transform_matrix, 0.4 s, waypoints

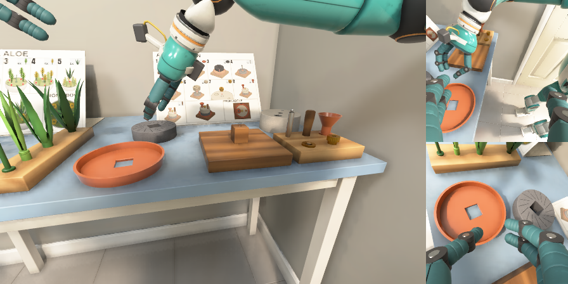R 579 -141 929, 55 30 -78, 75 -60 29, 30, tips 0 -28 146, 12 19 147, -12 19 147. L 460 22 1062, -22 -79 -58, -97 24 4, 126, tips 0 75 145, 12 -74 147, -12 -74 147. Base. Head -31 22. Camera 182 -48 1004, 80 -48 -37, -51 -86 0
right matrix: 0.383 0.746 0.545 0.579 0.743 -0.599 0.298 -0.141 0.549 0.291 -0.783 0.929; gripper: 0.030; thumb: 0.000 -0.028 0.146; index: 0.012 0.019 0.147; middle: -0.012 0.019 0.147
left matrix: -0.111 -0.970 -0.215 0.460 -0.571 0.239 -0.786 0.022 0.814 0.036 -0.580 1.062; gripper: 0.126; thumb: 0.000 0.075 0.145; index: 0.012 -0.074 0.147; middle: -0.012 -0.074 0.147
base: 0.000 0.000 0.000
head: -0.540 0.382

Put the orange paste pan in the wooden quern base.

right matrix: 0.676 0.664 0.319 0.595 0.521 -0.737 0.430 -0.145 0.521 -0.124 -0.844 0.904; gripper: 0.007; thumb: 0.000 -0.016 0.143; index: 0.012 0.011 0.145; middle: -0.012 0.011 0.145
left matrix: -0.110 -0.970 -0.216 0.460 -0.571 0.239 -0.786 0.022 0.814 0.036 -0.580 1.062
